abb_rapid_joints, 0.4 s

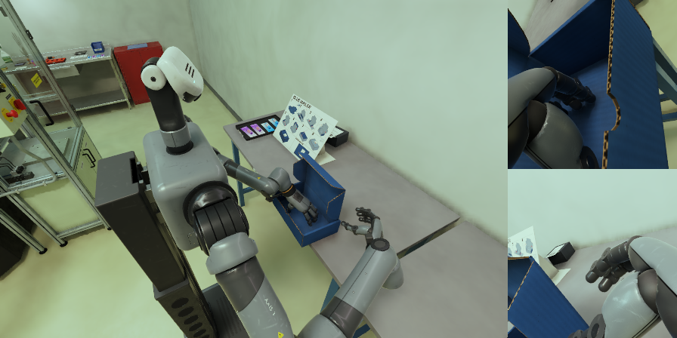R joints 1 55 -8 106 119 -43 3, 530 -203 1062, -8 92 -39, 99 13 10, 60, tips 17 8 123, 27 84 125, 6 85 125, -16 85 121. L joints 18 34 -58 112 21 -53 3, 458 -6 897, 16 6 -99, -46 89 -2, 96, tips 17 9 122, 29 -102 125, 6 -107 124, -18 -107 121. Torso joints 791. Base. Camera 22 -527 1737, 30 70 -64, 90 -43 -5
T_ROB_R: MoveAbsJ [0.8,55.1,-8.3,106.1,118.6,-42.6,3.0], vmax, fine, tool0;
T_ROB_R: g_MoveTo 60.2;
T_ROB_R: Set_thumb [17.0,8.0,123.5];
T_ROB_R: Set_index [27.0,84.5,124.6];
T_ROB_R: Set_middle [5.6,85.0,124.6];
T_ROB_R: Set_ring [-16.0,84.8,120.7];
T_ROB_L: MoveAbsJ [18.0,34.0,-57.9,111.8,21.5,-52.5,2.7], vmax, fine, tool0;
T_ROB_L: g_MoveTo 96.0;
T_ROB_L: Set_thumb [17.1,9.3,122.0];
T_ROB_L: Set_index [28.6,-101.7,124.5];
T_ROB_L: Set_middle [5.6,-106.8,124.3];
T_ROB_L: Set_ring [-18.0,-107.2,121.3];
Set_torso [791.2];
Set_base [0.0,0.0,0.0];

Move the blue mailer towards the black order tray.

T_ROB_R: MoveAbsJ [1.2,55.8,-9.0,106.2,119.1,-41.8,3.0], vmax, fine, tool0;
T_ROB_R: g_MoveTo 60.4;
T_ROB_R: Set_thumb [17.1,7.9,123.5];
T_ROB_R: Set_index [27.2,83.8,124.7];
T_ROB_R: Set_middle [5.6,85.1,124.5];
T_ROB_R: Set_ring [-16.0,85.0,120.7];
T_ROB_L: MoveAbsJ [18.3,33.9,-58.4,110.9,21.7,-53.3,2.4], vmax, fine, tool0;
T_ROB_L: g_MoveTo 82.0;
T_ROB_L: Set_thumb [18.2,7.1,122.8];
T_ROB_L: Set_index [27.9,-90.8,126.8];
T_ROB_L: Set_middle [5.6,-106.9,124.3];
T_ROB_L: Set_ring [-17.6,-107.2,121.3];
